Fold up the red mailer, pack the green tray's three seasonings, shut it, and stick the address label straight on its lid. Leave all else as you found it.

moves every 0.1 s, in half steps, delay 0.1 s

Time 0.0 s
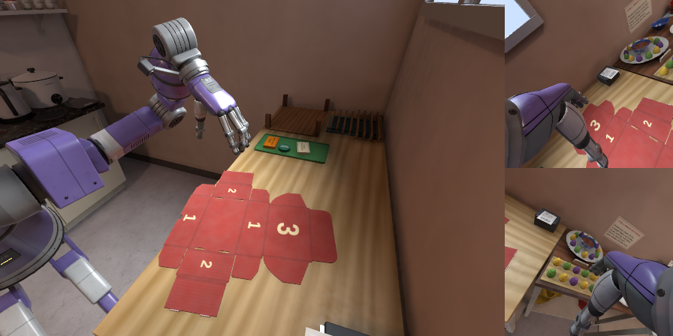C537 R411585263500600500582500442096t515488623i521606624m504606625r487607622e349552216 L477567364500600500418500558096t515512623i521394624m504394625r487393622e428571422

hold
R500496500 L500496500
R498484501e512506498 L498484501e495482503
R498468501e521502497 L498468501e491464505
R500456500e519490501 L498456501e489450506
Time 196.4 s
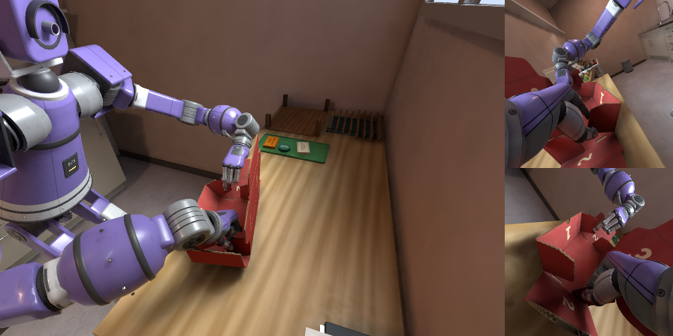C537 R481630341528596496516499599000t516540624i517552625m506545563r490543556e404581282 L474627395483593467517535592009t515470625i515436625m506457574r490460566e430595475

Lt500494499i500504500
Lt500494500i501507500
Lt500495500i501507500
Lt500496500i501506500
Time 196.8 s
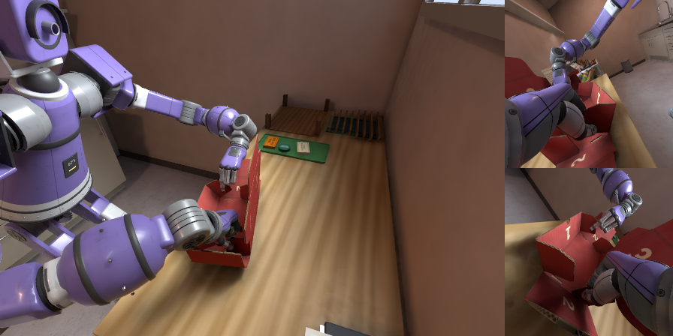C537 R481630341528596496516499599000t516540624i517552625m506545563r490543556e404581282 L472628396483593467517535592001t515464624i515440626m506457574r490460566e429596476

Lt500495500i501507500
Lt500494498i501507498
Lt502482492i503518492m500500498r500499498
Lt503471486i505527486m500500497r500500497
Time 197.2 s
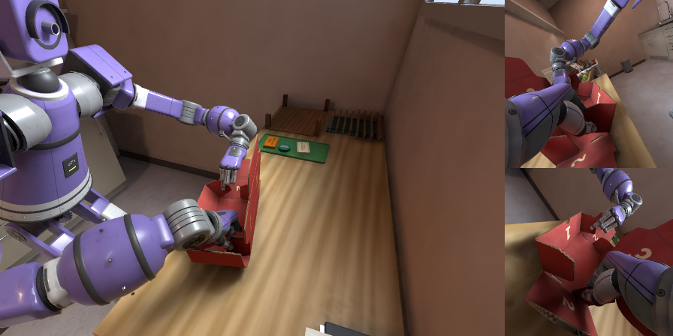C537 R481630341528596496516499599000t516540624i517552625m506545563r490543556e404581283 L472628396483593467517535592000t515462625i516446626m506457574r490460566e429596476

Lt504469484i506527485m500500497r500500497
Li506527485m500500497r500500497
Lm500500497r500500497
Lm500500497r500500497
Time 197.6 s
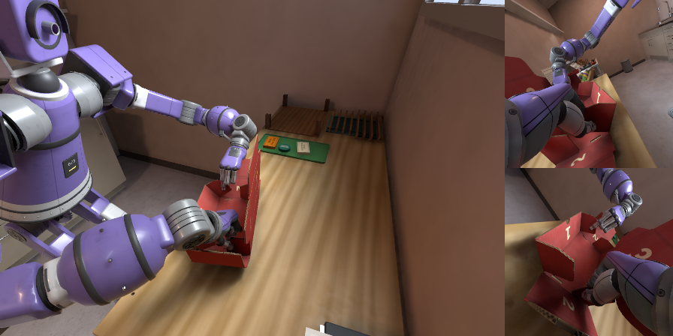C537 R481630341528596496516499599000t516540624i517552625m506545563r490543556e404581282 L472628396483593468517535592000t516459624i517447625m506457571r490460562e429596476

Lm500500497r500499497
hold
R504504498 L506506499m500500497r500499497
L511510499
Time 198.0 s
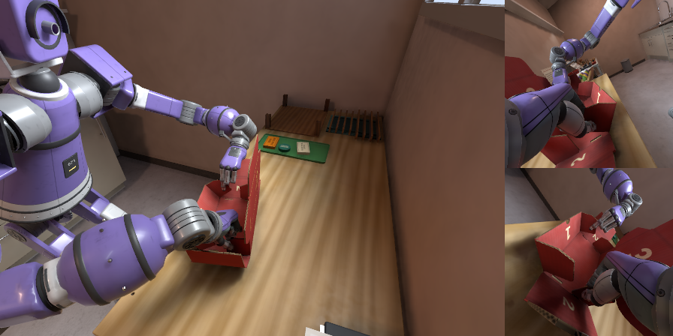C537 R481630341528596496516499599000t516540624i517552625m506545563r490543556e404581282 L472628396483593468517535592000t516459624i517447625m506457567r490459558e429596476

R504504498 L513514500498500501500t503471486m500500497r500499498
L515516499497498504500
L517520498
L514522497m500499499r500499500
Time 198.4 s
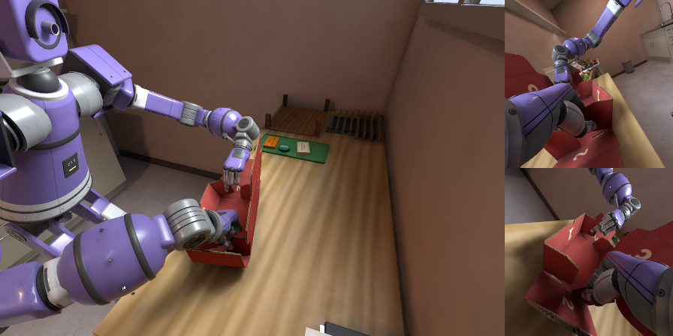C537 R482630341528596496516499599000t516540624i517552625m506545563r490543556e404581283 L475630396481592466515537592000t517459624i516447625m506456564r490458556e430596473

L512522498
L510520497
R502504499 L506520499
L504522498t499472486i506528485
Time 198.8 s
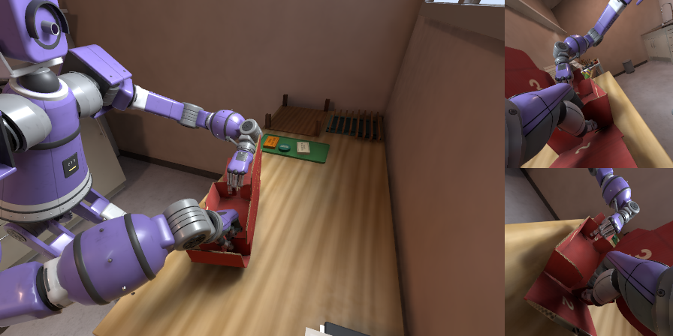C537 R482630341528596496516499599000t516540624i517552625m506545563r490543556e404581283 L477632395481592466515537592000t519458624i516447625m506455563r490457556e431597471

R502502499 L504526498
L501528497501502497500e500502496
L500530496502506499500t500472486
R503502501 L500532491500510500500
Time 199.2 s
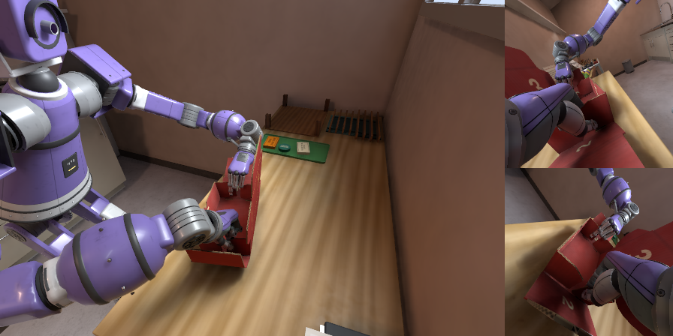C537 R481630341528596496516499599000t515540624i517552626m506545563r490543556e404581283 L478633395481592467516536592000t520458624i516447625m506455563r490457556e432597470

L500532491500510500500
L498532492501508502500
L499532494501504502500
hold
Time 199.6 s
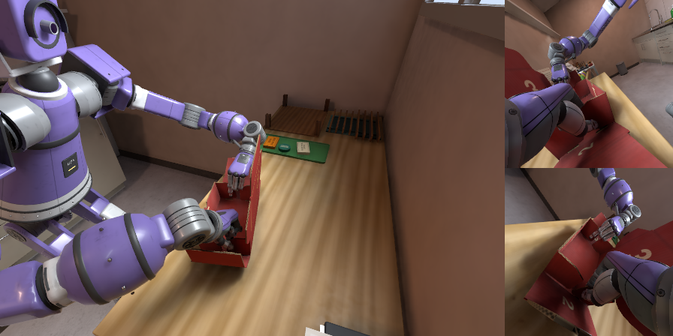C537 R481630341527596496516499599000t515540624i517552625m506545563r490543556e404581283 L478633394479592468523536590000t520458624i516447625m506455563r490456556e434596467

hold
L497532499498500496500
L497534499496500493500
L497534499495498491500
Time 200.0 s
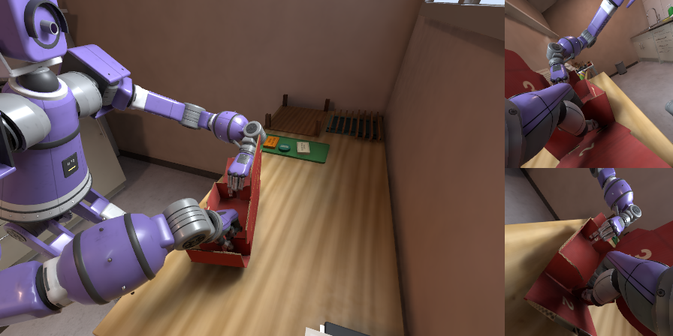C537 R481630341527596496516499599000t515540624i517552625m506545563r490543556e404581283 L478633394481593468524536590000t521458624i516447625m506455563r490456556e434596466

L497536499495498491500
L496534497496500493500
L495534498
hold
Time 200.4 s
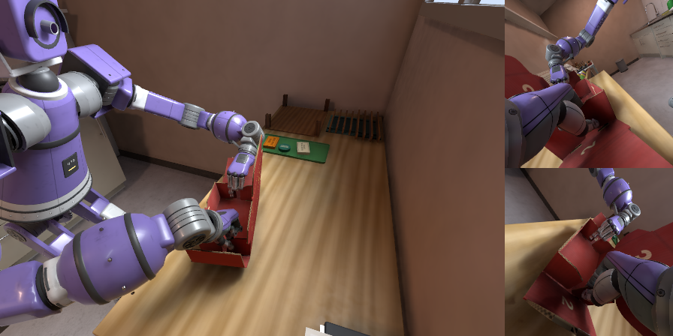C537 R482629341528596496516499599000t515540624i517552625m506545563r490543556e404581283 L479633393486593467526536590000t523458623i516447625m506455563r490456556e433596468

hold
hold
R502506499 L499524498501498506500
R502508499 L502516499502496512500
Rt505529486 L501508502501492511500
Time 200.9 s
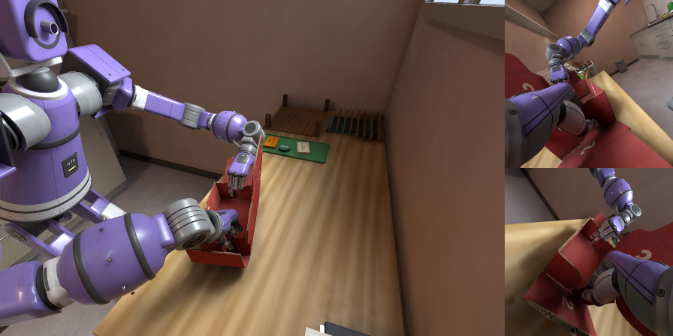C537 R481630341528596496516499599000t515540624i517552626m506545563r490543556e404581283 L478633394483593468524535590000t522458623i516447625m506455563r490456556e434596467

L500502504499490507500
L497496504498492505500
R502506499 L490488503499494503500
L485482501497496499500
